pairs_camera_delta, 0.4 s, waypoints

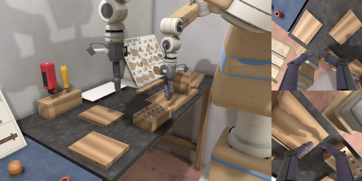R 147 25 971, 0 93 36, 13 35 -93, 20, tips 0 -19 146, 0 18 146. L -60 -9 690, 2 94 34, -15 -34 93, 20, tips 0 18 146, 0 -18 147. Base. Camera 430, 0 -93 -36

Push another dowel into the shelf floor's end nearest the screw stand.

R: position x=+0 y=+0 z=+4 rotation rx=+0.4 ry=+0.3 rz=-0.7 grip=-1 thumb thumb_x=+0 thumb_y=+0 thumb_z=+0 index index_x=+0 index_y=+0 index_z=+0 | L: position x=+0 y=+0 z=-1 rotation rx=+0.1 ry=+0.0 rz=+0.2 grip=+1 index index_x=+0 index_y=+0 index_z=+0 | base forward=+0 left=+0 turn_left=+0.0
